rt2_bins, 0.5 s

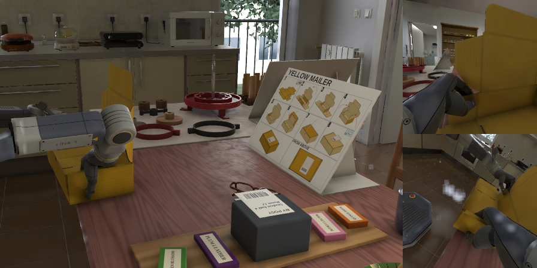R 491 -70 771, -16 -1 -99, -9 100 1, 4, tips 16 48 121, 21 66 125, 4 67 124, -12 67 121, -28 67 110. L 580 209 813, 43 -69 -59, -87 -14 -47, 0, tips 16 -41 124, 20 -55 126, 5 -51 124, -12 -49 122, -27 -50 109. Base. Camera 391 -1042 1219, 36 89 -30, 93 -37 1

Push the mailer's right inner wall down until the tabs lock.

0 127 131 132 123 93 129 253 127 124 131 128 130 129 128 130 129 128 128 128 128 128 128 128 128 128 128 128 128 255 128 128 128 128 128 128 128 128 128 128 128 128 128 128 128 128 128 128
